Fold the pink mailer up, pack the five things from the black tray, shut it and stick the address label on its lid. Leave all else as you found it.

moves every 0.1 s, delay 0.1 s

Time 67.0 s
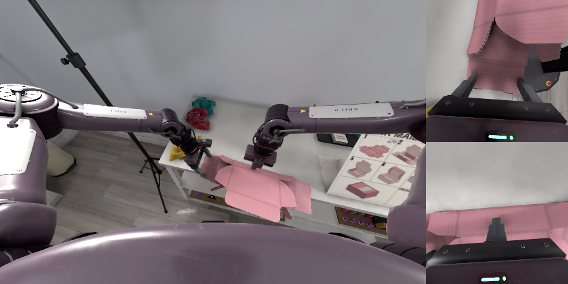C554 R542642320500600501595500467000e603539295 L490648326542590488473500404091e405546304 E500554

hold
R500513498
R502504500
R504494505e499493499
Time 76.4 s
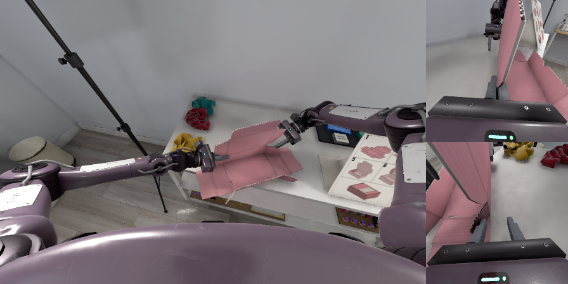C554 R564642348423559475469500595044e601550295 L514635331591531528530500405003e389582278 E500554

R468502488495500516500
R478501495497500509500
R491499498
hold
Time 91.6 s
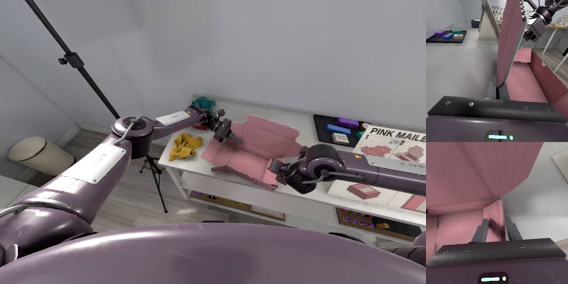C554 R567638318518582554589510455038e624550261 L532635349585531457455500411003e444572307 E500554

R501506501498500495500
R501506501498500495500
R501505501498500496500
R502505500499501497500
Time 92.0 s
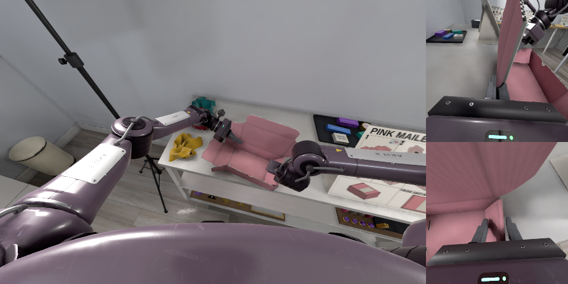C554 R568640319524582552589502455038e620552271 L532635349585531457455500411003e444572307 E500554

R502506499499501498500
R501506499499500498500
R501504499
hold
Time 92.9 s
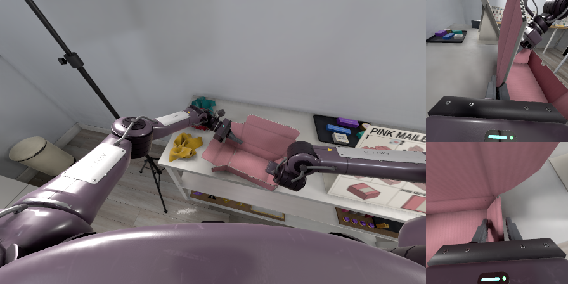C554 R569643319526582550589499455038e618553274 L532635349585531457455500411003e444572307 E500554

R503500497
hold
L496500501
hold
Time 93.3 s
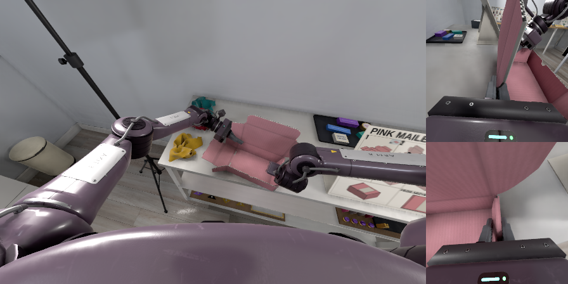C554 R570643318526582551589500455009e619553272 L532635349585531457455500411003e444572307 E500554

hold
hold
R500505500499500500497
R501510499
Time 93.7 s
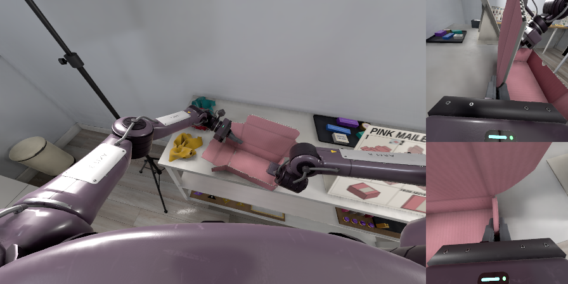C554 R570643318526582551589499455009e620553272 L532635349585531457455500411003e444572307 E500554

R501515499
R501519499499500499507
Re496502506
R501511500
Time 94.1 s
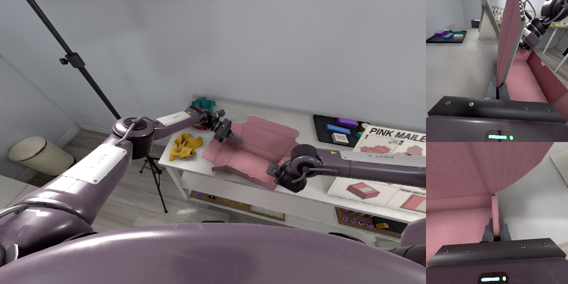C554 R570646318526583549589499455010e620553272 L533635350585531457455500411003e445572308 E500554

hold
hold
hold
hold
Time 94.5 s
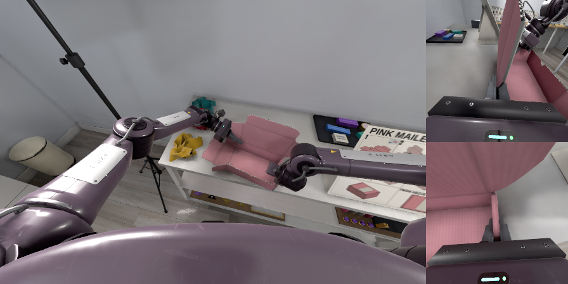C554 R570646318525584548589499455010e620553272 L533635350585531457455500411003e445572308 E500554

R502504501 L499500501500500500540
R502500501 L499500501500500500540
R506500501503499498500 L502500499500498500540
R511500500503497498500 L505500496500497500540
R518501498503496498500 L511501491500495500540
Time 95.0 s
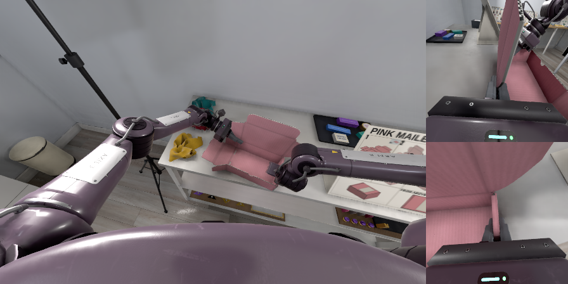C554 R571646318525584548590499456010e621552270 L533635349585531458456500410003e444572307 E500554

R522501498503494498500 L516499487501493500530
R525501498503492498500 L517498486501493500500
R524500500503492498500 L516498488500493500500
R519500501503493498500 L512499491500495500500
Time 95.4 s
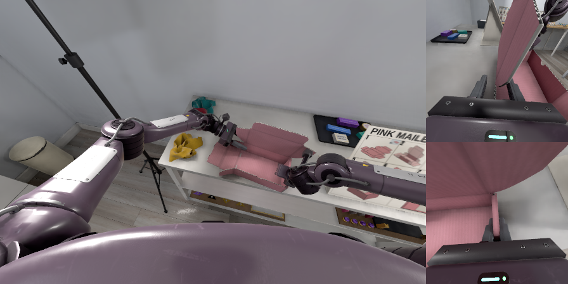C554 R579646317521584550593500462010e628550249 L539635345589531466464501407043e437574307 E500554

R513500502503495498500 L508496495500496499500
R507503502 L503479500498497496500
R503505502 L500462505497498494500
R501507502 L503459516499500495500
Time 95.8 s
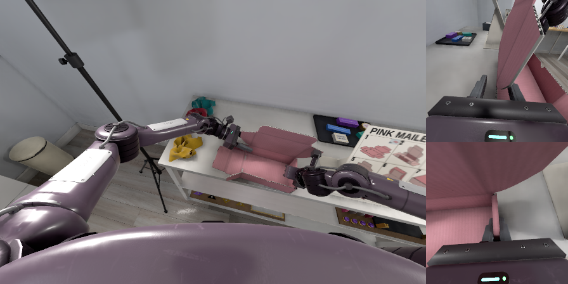C554 R585646317518584552595500468010e628550238 L543631343591529471470500405044e433575306 E500554

R501508501 L508468525
R502509501 L511482531
L510494531
L505499520500499500500
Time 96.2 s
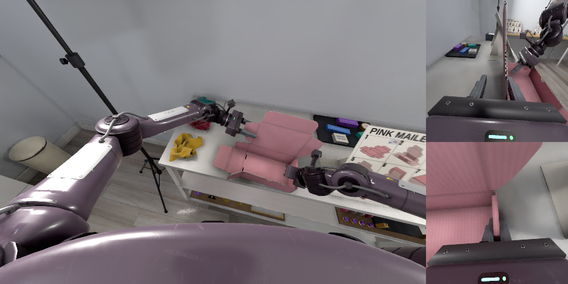C554 R585646317518584551595500467010e629550239 L546618353592524471470500405045e439570309 E500554

R500508502
hold
L500500501
hold
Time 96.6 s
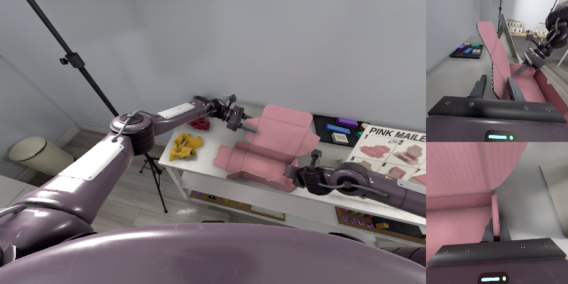C554 R585646318518584551594500466010e629550240 L547618358593524471470500405045e446569309 E500554

L499501499
L497501491
L494501481
L492500476
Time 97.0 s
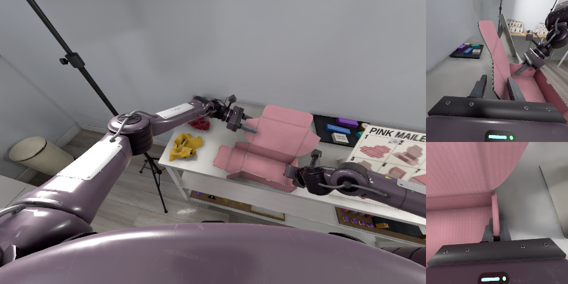C554 R585646317518584551594500466010e629550240 L547618357593524471470500404044e443569309 E500554

L489499478
R500506501 L476495491
R500504501 L464494505500500501500
R500502502 L463508515502500507500
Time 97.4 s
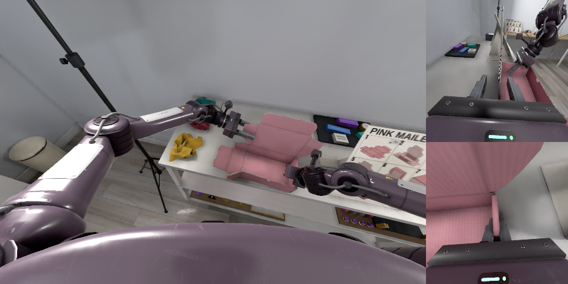C554 R585646317518584551594500467010e629550239 L541617349593525472471500404044e429570308 E500554

R500500502 L470527517504501514500
L486544514506501521500
L500552507508500526500
L505543492508500523500
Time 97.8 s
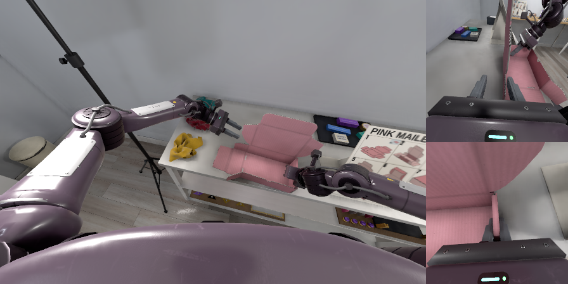C554 R585646317518584552595499468010e629550238 L528628355586544473471500404044e429563309 E500554

L506529478505500514500
L512525464499500500500e494520495
R499501502 L525519460495500486500
L529503476496499482500
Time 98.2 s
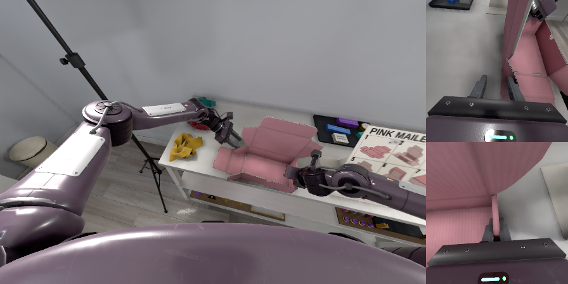C554 R585646317518584552595499469010e629550238 L532642348576561476470499405044e433564310 E500554

L530500488496500485500
L520499496498500491500
L507499498
hold
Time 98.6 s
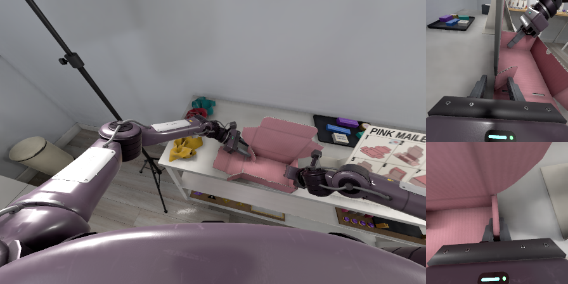C554 R585646317518584552595499468010e628550238 L543643341587542473470500404044e436575306 E500554

hold
hold
hold
L500500500
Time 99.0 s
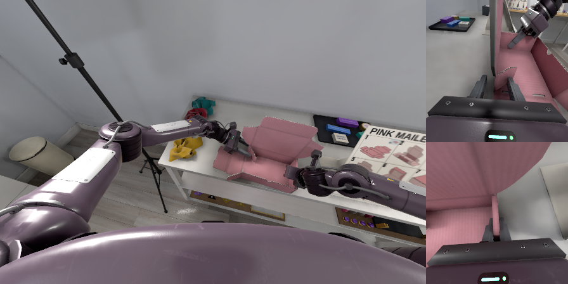C554 R585646317518584552595499468010e628550238 L543643341587542473471500404044e435575306 E500554

L501500501
hold
hold
hold
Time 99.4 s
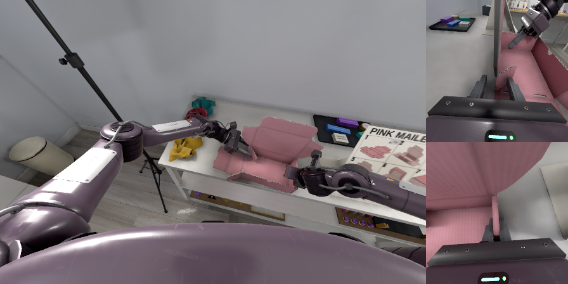C554 R585646317518584552595499468010e628550238 L543643342587542474471500404044e436575306 E500554

L499500499500500500460
L499500499500500500460
L499499499500500500460
hold
L500499500500500500468
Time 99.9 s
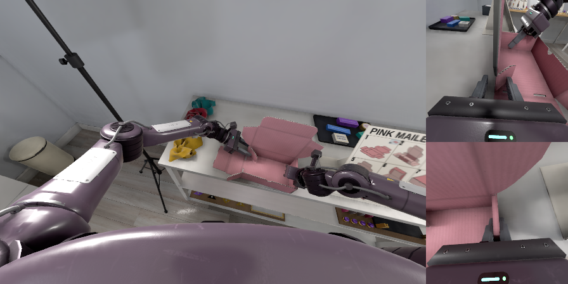C554 R585646317518584552595499468010e628550238 L543643342587542473471500404025e436575306 E500554

hold
hold
hold
hold
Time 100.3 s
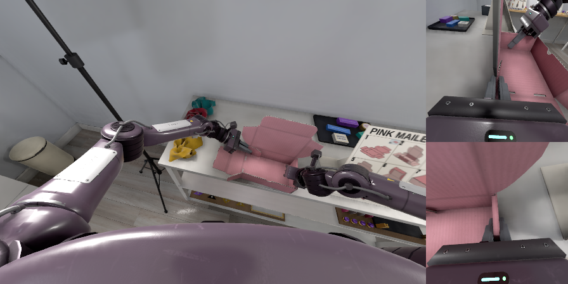C554 R585646317518584552595499469010e628550238 L543643342587542472470500405006e437575306 E500554

hold
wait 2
L499500500500498500539
hold
L499499500
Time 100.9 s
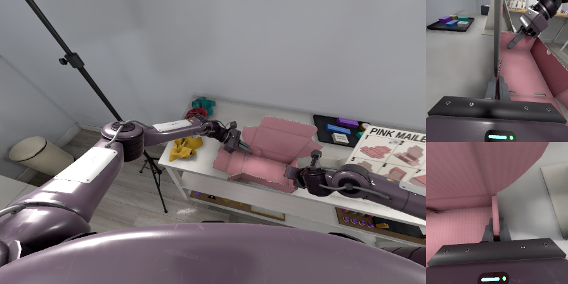C554 R585646317518584552595499469010e628550238 L543643342586542472469500405005e437575306 E500554

L496499501501499501500
L483499501503500507500
L468498500505501514500
L456496494505501516500
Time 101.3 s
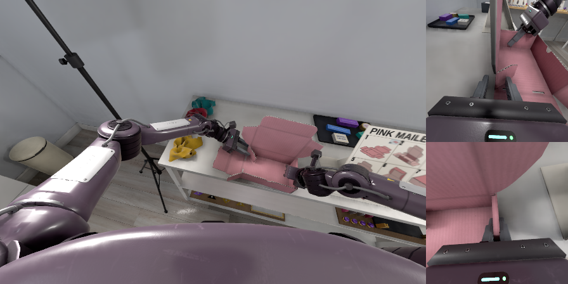C554 R585646317518584552595499469010e628550238 L540643342584546473470500405043e434572307 E500554

L449495486504501515500
L448494474503501512500
L453494462503501508500
L464497450502500504500
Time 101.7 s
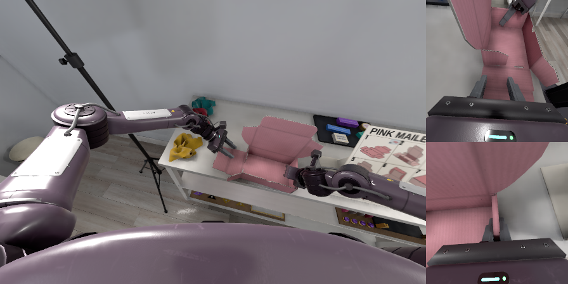C554 R585646317518584552595499469010e629550238 L519641336572565476469500405044e417560307 E500554

L474499443500500502500
L479500440
L483500441
L496501449
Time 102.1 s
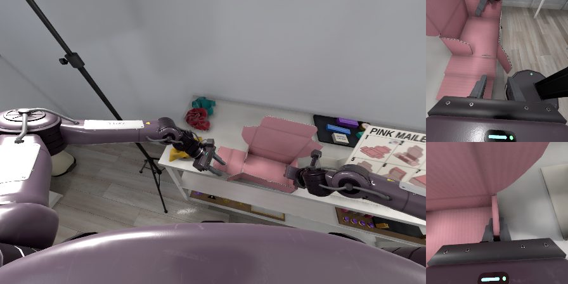C554 R585646317518584552595499469010e629550238 L506640313569569478469500405044e398557297 E500554

L511501463
L522502489
L526503513
L525502529
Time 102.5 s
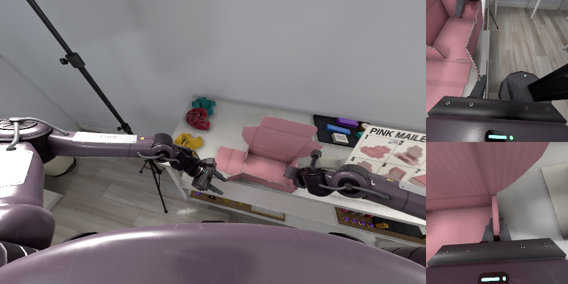C554 R586646317518583552595499469010e629550238 L510641298569569478469500405044e396560296 E500554

L523501534
L528501527
L536503516
L536502501
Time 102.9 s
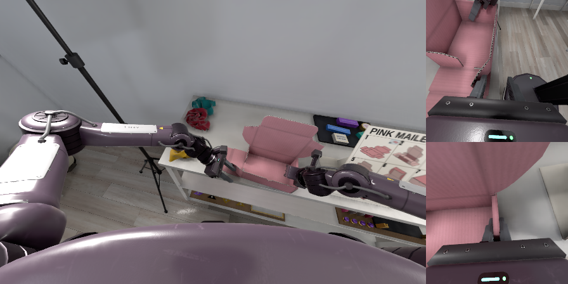C554 R586646317518584552595499469010e629550238 L521642311569569477469500405044e408561303 E500554

L530501491
L517500491
hold
L499499499
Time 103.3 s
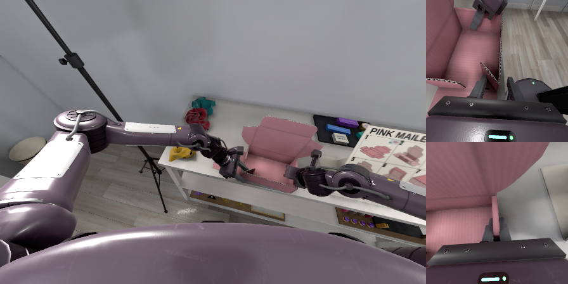C554 R585646317518584552595499469010e628550238 L533643310569569477469500405044e418564306 E500554

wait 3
L499499499500500500460
L499499499500500500460
L499499499500500499460
hold
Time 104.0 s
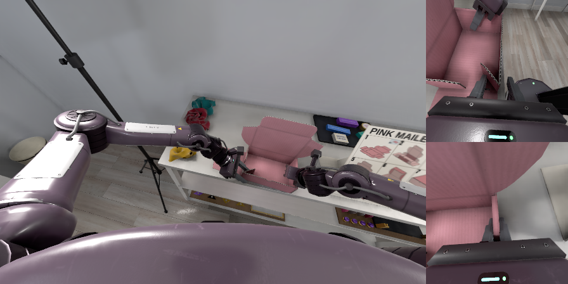C554 R585646317518584552595499469010e628550238 L533643310569569477469500405044e418564306 E500554

L500500499500501500460
hold
hold
hold
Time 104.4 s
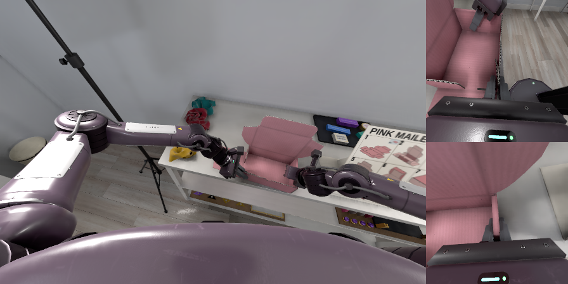C554 R586646317518584552595499468010e628550238 L533643310569568477469500405006e418565306 E500554

L499499499500500500500
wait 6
L498499499
hold
hold
L498499499500501500535
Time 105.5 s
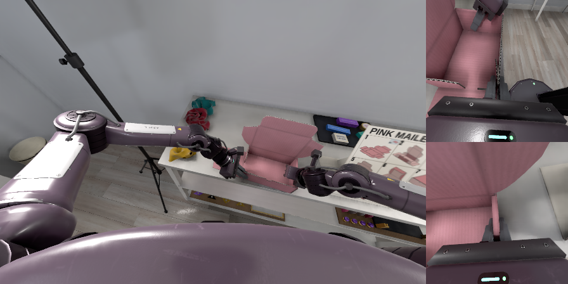C554 R585646317518584552595499469010e628550238 L533643310569568478469500405006e418565306 E500554

L497499499
L497499500
L495500501
L486500506
L476498513500499500500
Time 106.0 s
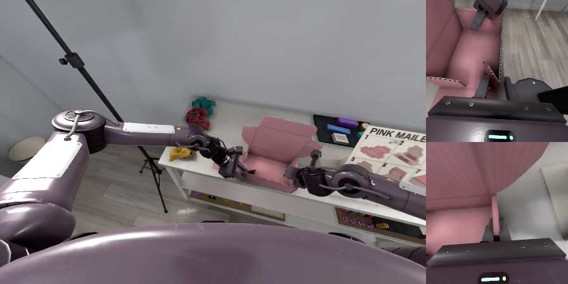C554 R585646317518584552595499469010e628550238 L532643310569568477469500405039e417564306 E500554

L469492519500491503500
L465484521500483506500
L463477523500474509500e468480487
L463473524499467511500
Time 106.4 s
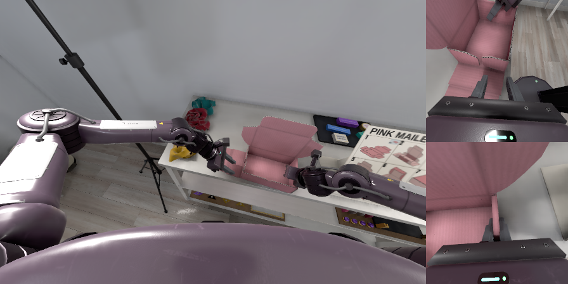C554 R585646317518584552595499469010e629550238 L518638319568573490487499401041e407560302 E500554

L466477524498465511500
L470485524495465509500
R500501501503500503500 L476493521491466506500
R500501501505500507500e501497485 L482499518488466502500
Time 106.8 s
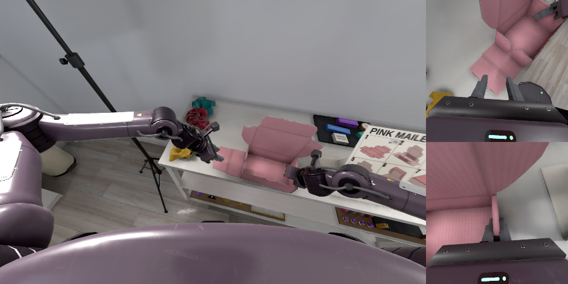C554 R586646317517584552595499469010e629550238 L504629330554582518539495408041e397553297 E500554

R501500501506501509500 L484503517486465500500
R501500501506501509500 L485505517486465500500
R501500501506500509500 L486506516486466500500
R501500501506500508500 L488507514487468500500e510502507
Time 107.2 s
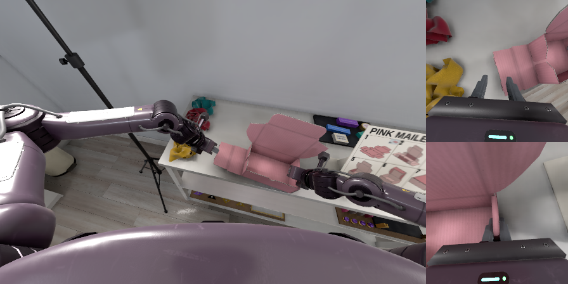C554 R586646317506583556594514469010e628548230 L497631338541587526580479443041e398554298 E500554

R500499501505500505500 L497511508492478500500e513503508
L505514502497490500500
R500500501 L505510498499497500500
L501503499
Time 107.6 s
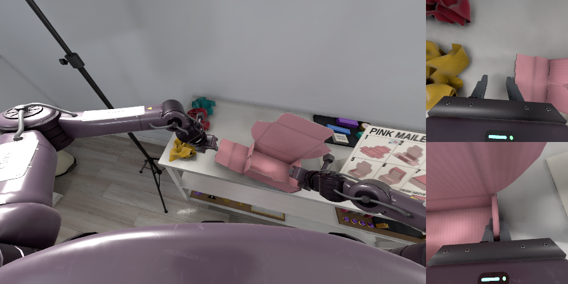C554 R586646317500581558593521470010e628547225 L496636340534590527592474469041e402556301 E500554

hold
hold
L504499498
L508499496
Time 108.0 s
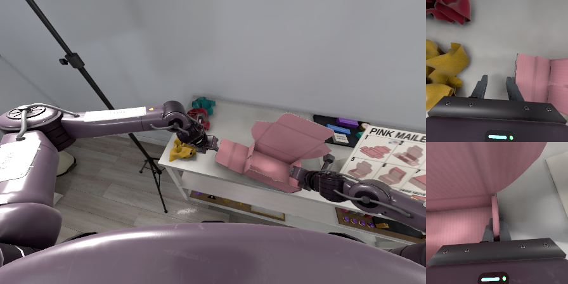C554 R586646317500581558593521470010e628547225 L496636340534590527592474470041e403556301 E500554

R499501501501501498500 L506499497
R499501501501500495500 L504498497
R498500502500500493500 L505499497499500497500
R498501502500500491500 L506501496498500494500
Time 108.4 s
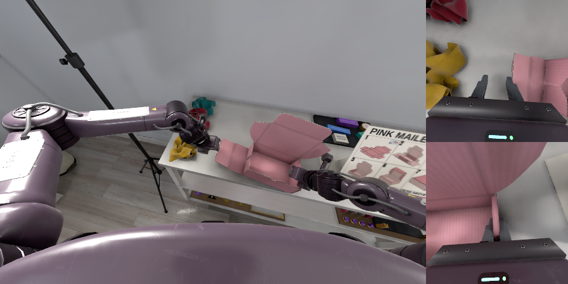C554 R586646317504582557594516469010e628548227 L499636340535590527592474470040e405557302 E500554

R497501502499500490500 L508504495497501493500
R497501502499500490500 L509504495497501492500
R498501502500500492500 L511500496497500490500
R498501502501500495500 L513497495496500488500
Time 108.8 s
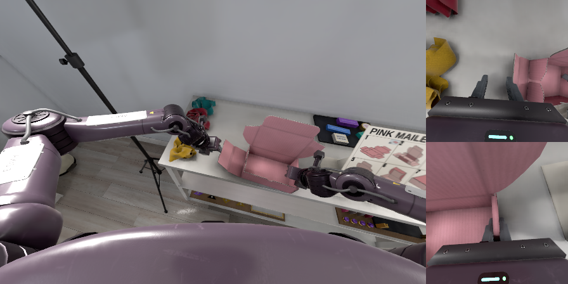C554 R586646317516584552595502469010e629549235 L502637338544587523588462471040e403559300 E500554

R498501502502499497500 L519495492495500483500
L527496490494500478500
R499501502503500499500 L532497489494499476500
L537499487494499477500
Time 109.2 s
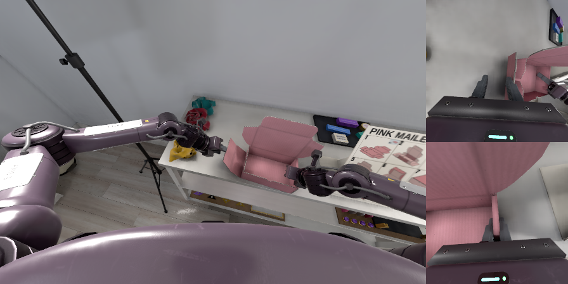C554 R586646317518584552595499469010e629550238 L513634335570570516571434476040e398568295 E500554

L540504486496498482500
L538500489499497487500
L535498490502497496500e520512508
L531497493504497504500e525502515
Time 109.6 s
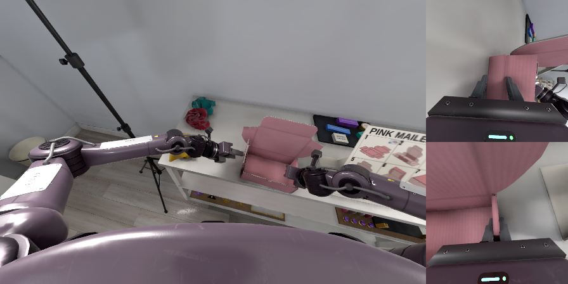C554 R586646317518584552595499469010e629549238 L528635331582556516558421481041e402577293 E500554

L522498497508497513500
L517501496510498521500
L512505497511498525500
L506507501512498526500
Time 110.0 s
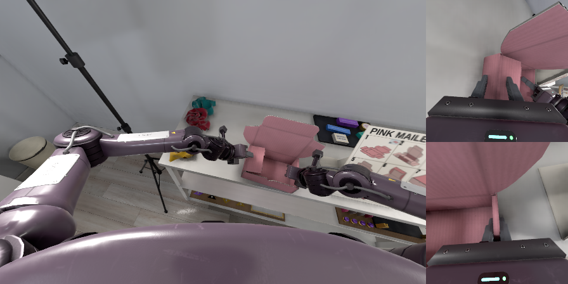C554 R586646317519584552595499468010e628550238 L536635330563572529578443474041e417573304 E500554

L502507504513498526500
L500506505514498526500
L500509505515498525500
L499512505514498523500
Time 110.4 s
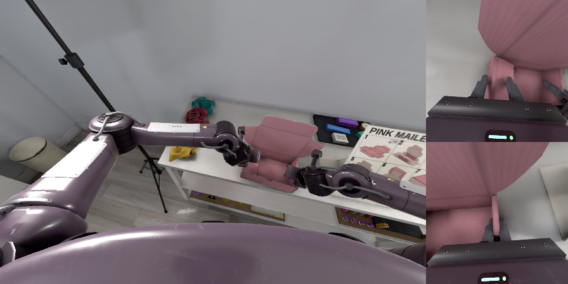C554 R586646317518584552595499469010e628550238 L538637331537582544592476469041e434568309 E500554

L496514505509499517500
L494512505505500510500
L494508503502500505500
hold
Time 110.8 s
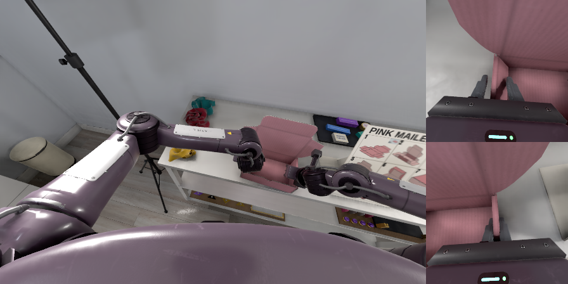C554 R585646317518584552595499469010e628550238 L537642333519582554595499468041e450568309 E500554

hold
hold
L497501500500499500460
L495501501
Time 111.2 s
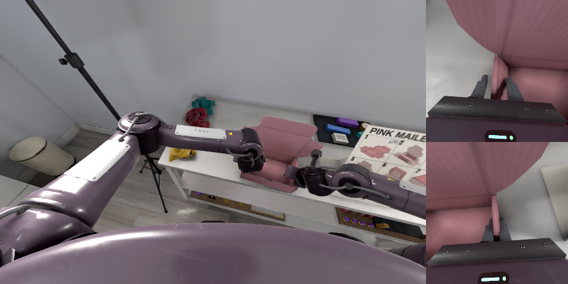C554 R585646317518584552595499469010e628550238 L536643333518582554595500468041e451568308 E500554

L495501501
hold
hold
hold
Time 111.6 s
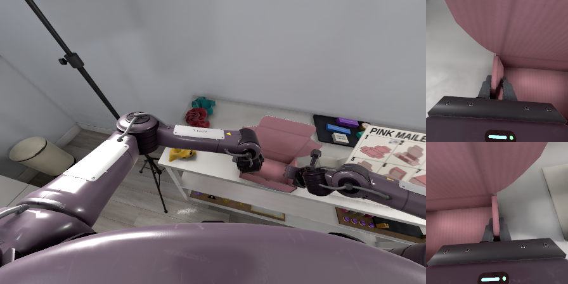C554 R585646317517584552595500469010e628550238 L536643333519582554595498469021e450568308 E500554

hold
hold
hold
hold
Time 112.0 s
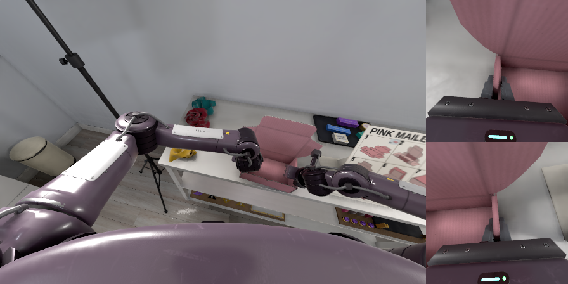C554 R585646317517584552595500469010e628550238 L536643334520582554595498469015e449568309 E500554

hold
hold
hold
L501506499500500501497
